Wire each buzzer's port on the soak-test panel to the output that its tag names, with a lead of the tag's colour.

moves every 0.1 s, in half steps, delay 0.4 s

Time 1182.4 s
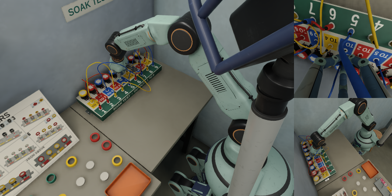C549 R458679439491595529416509446005t500488646i507505646m490506646e528580375

R500518500
R500522500t500517491i482488487m521488486
R500522500t500519489i480487484m524487483
R502524501t500521488i478486483m526485481
hold
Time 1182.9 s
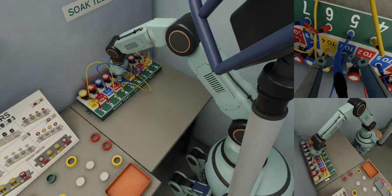C549 R458683439491595529416509446005t500488646i506505645m490506646e527582376

Ri478486482
hold
hold
hold
hold
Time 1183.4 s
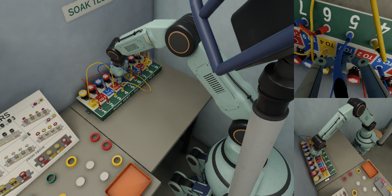C549 R458685439491595530416509446004t500489646i506505645m490506646e526583377

hold
R500512500
R500506500
R498502499500500500500
R498498499
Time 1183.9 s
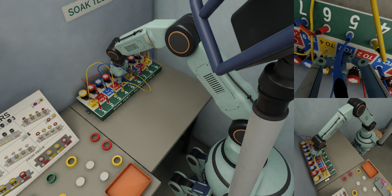C549 R458685439491595530416509446004t500489646i506505645m490506646e526583377

hold
Rt500518489i481487485m522487484
R500498500t500515492i485490489m518489488
hold
Rt500499498i501500498m501499497
Rt500493498i506503500m494503500
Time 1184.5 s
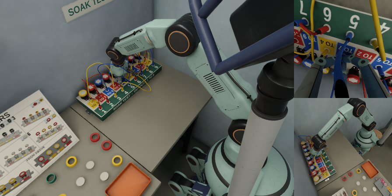C549 R458685439491595530416509446005t500488646i507505645m490506646e526583376

Rt500493498
Rt500492498i506504499m494503499
Rt500489501i506503499m494504499
Rt500492502i508504501m492504501
Ri508504503m493504502
hold
Rt500500501i503501501
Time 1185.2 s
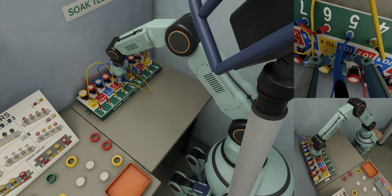C549 R458684439491595530416509446019t500480644i512508644m485509645e526582376

hold
hold
R500492500491500497500
R502484501481500493500
R503474503474500491500
R502468501467500491500
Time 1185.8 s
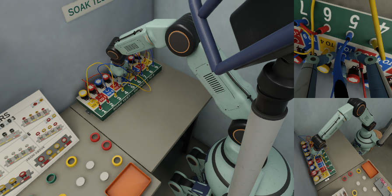C549 R458685439491595530416509446036t500473647i521512646m477513646e526582376

R503472499469498491500
R503480499477498494500
R500490500487500495500
R500498500
hold
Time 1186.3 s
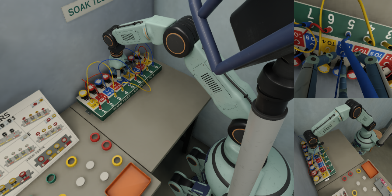C549 R459678438498600508417503445036t500473647i521512646m477513647e525587381

hold
hold
R500496500
R502490501
R502488501
R500488500
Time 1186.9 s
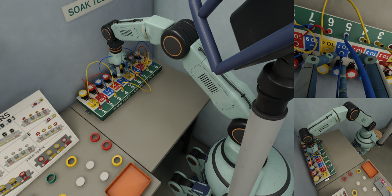C549 R459677438500600500417500444036t500473647i521512646m477513647e524591384

R500488500
R501488498
R501488498
R500488500
R500488500
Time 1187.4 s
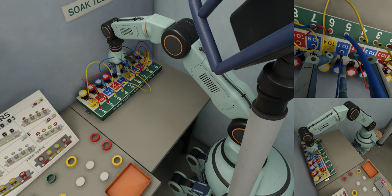C549 R459674438500600500417500444036t500473647i521512646m477513647e524590384

R503490499
R503490499
R500488500
R500488500
R501490498
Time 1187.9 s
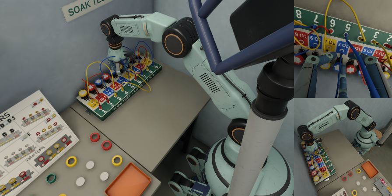C549 R459671438500600500417500444036t500473647i521512646m477513647e525589383

R501488498
R500488500
R502488501
R502488501
R501488498
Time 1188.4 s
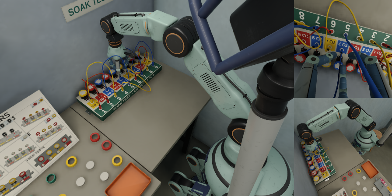C549 R460668437500600500417500444036t500473647i521512646m477513647e525588383

R501488498
R500488500
R500490500
R500490500
R503490499
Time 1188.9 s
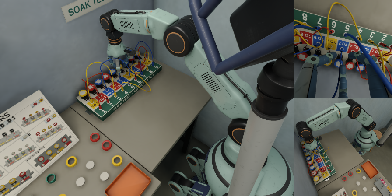C549 R460665437500600500417500444036t500473647i521512646m477513647e526587382

R503490499
R500488500
R500488500
R501490498
R501488498
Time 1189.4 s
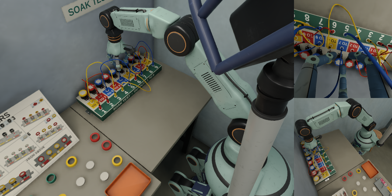C549 R460662437500600500417500444036t500473647i521512646m477513647e526587382

R500488500
R500488500
R502490501
R503490499
R501488498
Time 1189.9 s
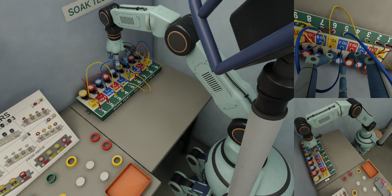C549 R460658437500600500417500444036t500473647i521512646m477513647e527586382

R501488498
R500488500
R500488500
R500490500
R502490501
